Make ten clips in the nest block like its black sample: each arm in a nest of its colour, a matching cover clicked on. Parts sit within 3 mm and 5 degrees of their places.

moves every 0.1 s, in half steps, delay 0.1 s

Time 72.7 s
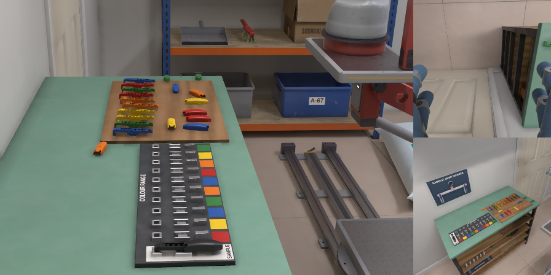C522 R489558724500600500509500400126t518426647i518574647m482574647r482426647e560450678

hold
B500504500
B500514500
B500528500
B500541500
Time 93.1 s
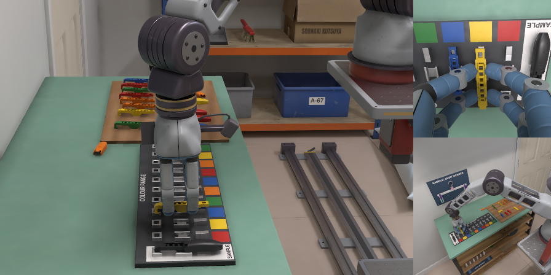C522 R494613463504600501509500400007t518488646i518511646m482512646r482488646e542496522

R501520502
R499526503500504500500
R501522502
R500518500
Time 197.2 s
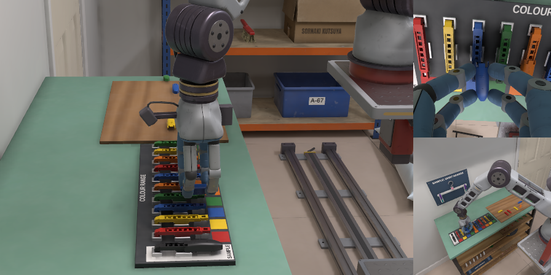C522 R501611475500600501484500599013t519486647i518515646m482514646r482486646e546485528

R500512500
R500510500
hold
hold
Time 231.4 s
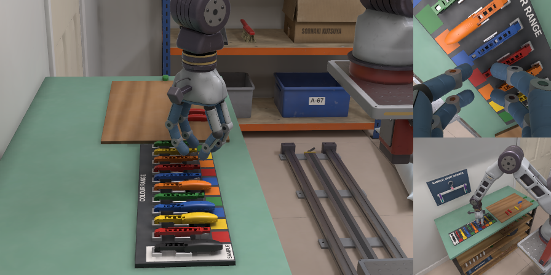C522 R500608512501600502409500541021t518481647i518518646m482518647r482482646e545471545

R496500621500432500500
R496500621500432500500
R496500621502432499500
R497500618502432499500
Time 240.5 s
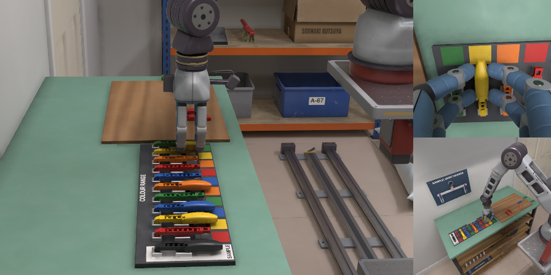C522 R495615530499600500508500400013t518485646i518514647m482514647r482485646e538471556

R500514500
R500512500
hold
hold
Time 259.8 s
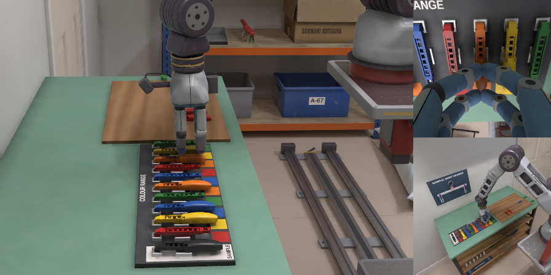C522 R496613521504600500490500600000t518495647i518506647m482504646r482492646e539473551

R495478543500472500500t500488500i500511500m500513500r500491500
R493482566500462500500i500511501m500513501r500490501
R487490589500458500500t500493501i500508501
R487496603501458502500i500504500
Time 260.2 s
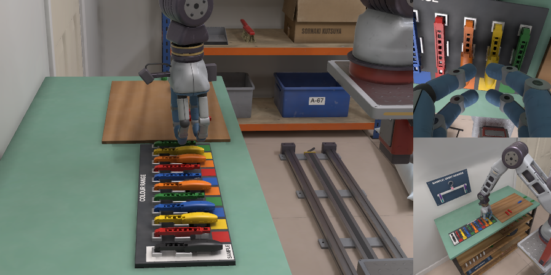C522 R495609529504600501473500596014t518485646i518514647m482514646r482485646e540469557

R484498611499460503500t500499500
R485498613500460500500
R484500615500458500500
R488500614500458500500
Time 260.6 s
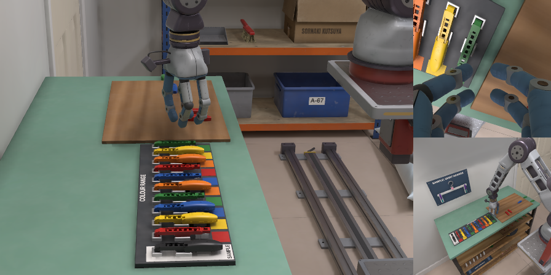C522 R492608551503600501446500584020t518482647i518518647m482518647r482482647e538466569

R485500613501458502500
R485500613501458502500
R485500613500458500500
R485500613500458500500
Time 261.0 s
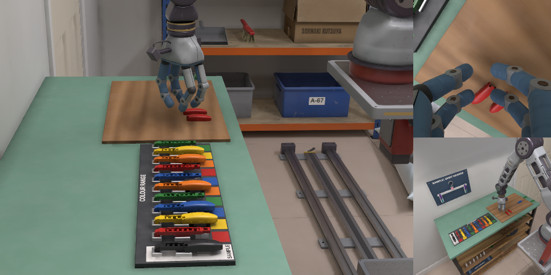C522 R489608574501600502424500565020t518482647i518518647m482518647r482482647e536465582

R484502611500458500500
R485500613501458502500
R485500613501458502500
R485500613500458500500
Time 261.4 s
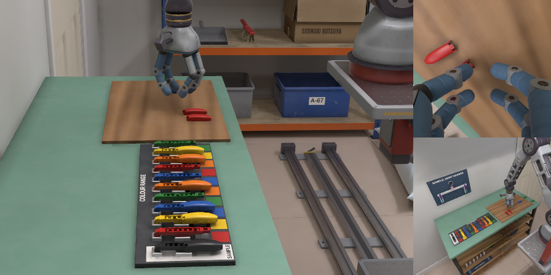C522 R486608597501600501408500540020t518482647i518518647m482518647r482482647e535465595

R485504613500458500500
R484506611500458500500
R486512601500458500500
R488518587500460500500
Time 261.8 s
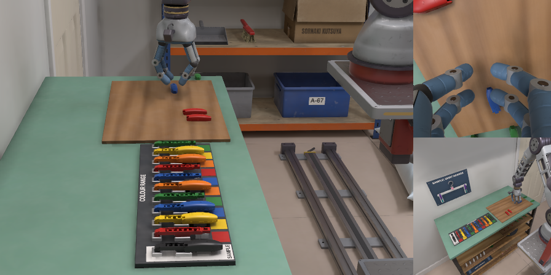C522 R482609620500600500401500512020t518482647i518518647m482518647r482482647e534467609

R492520564500466500500
R495520543500474500500
R497514521
hold
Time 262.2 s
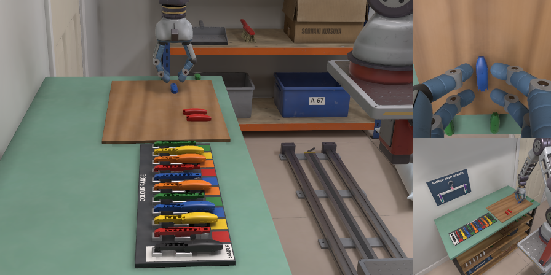C522 R480613634500600500401500488020t518482647i518518647m482518647r482482647e532472618

hold
hold
R500510500
R500520500
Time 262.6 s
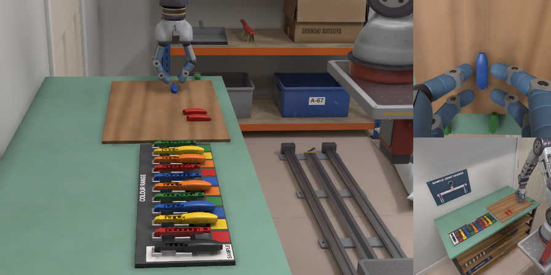C522 R480613635500600500401500486020t518482647i518518647m482518647r482482647e531472618

R500524500
R500518500
R500516500
R500514500
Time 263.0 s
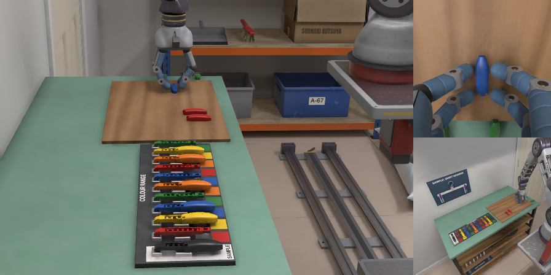C522 R480618635500600500401500486020t518482647i518518647m482518647r482482647e529475619

hold
hold
R500502500
hold
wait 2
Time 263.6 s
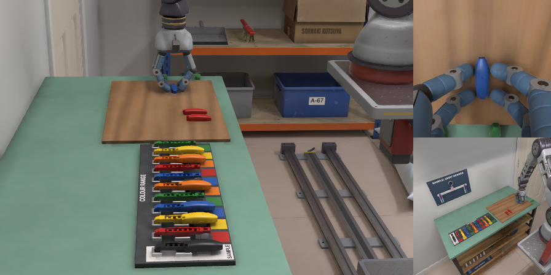C522 R480619635500600500401500486020t518482647i518518646m482518647r482482647e528476619

hold
hold
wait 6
Rm500501500
hold
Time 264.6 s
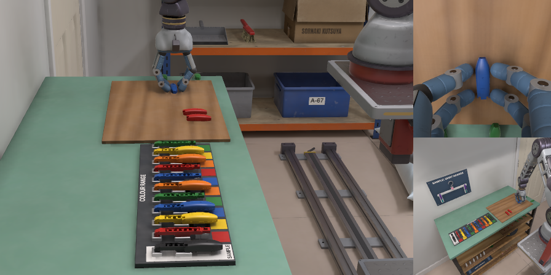C522 R480619635500600500401500486020t518482647i518518646m482518647r482482647e528476619

hold
hold
Rt500502500i500498500m500498500r500502500
R500504500t500505500i500495500m500495500r500505500
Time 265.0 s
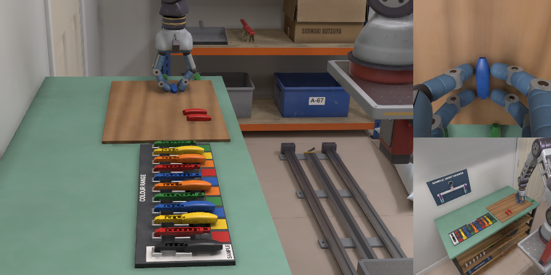C522 R480619635500600500401500486020t518482647i518518646m482518646r482482647e528476619

hold
Rt500502500i500498500m500495500r500505500
R500504500t500502499i500497499m500497499r500503499
R500502500t500504498i500493497m500494497r500506497
R500494500
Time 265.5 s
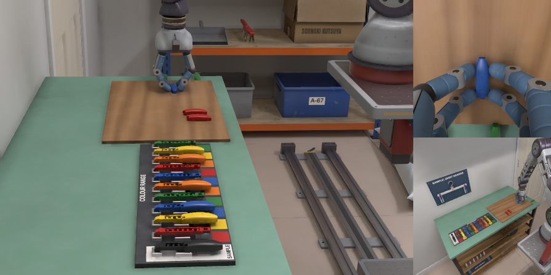C522 R480619635500600500401500486015t518485647i518516647m482515647r482485647e528476619

R500484500i500494498m500495498r500505498
R500470500
R500466500i500495499
R500476500
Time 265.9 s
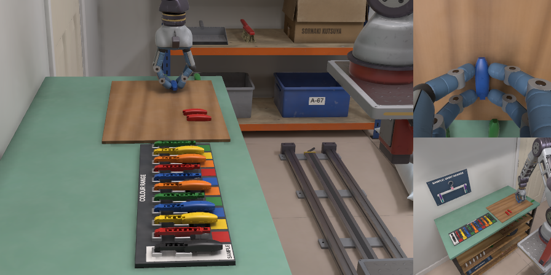C522 R480616635500600500401500486014t518485646i518515646m482515646r482486646e530474619

hold
hold
R501488484500494500500
R504476464500486500500
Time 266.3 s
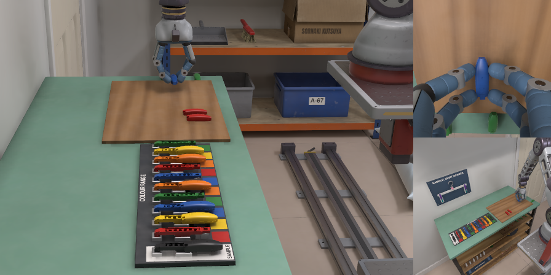C522 R480613635500600500401500486014t518485646i518516647m482515646r482486646e531472618

R508474436500476500500
R511482411500468500500
R513492393500464500500
R515496387500464500500
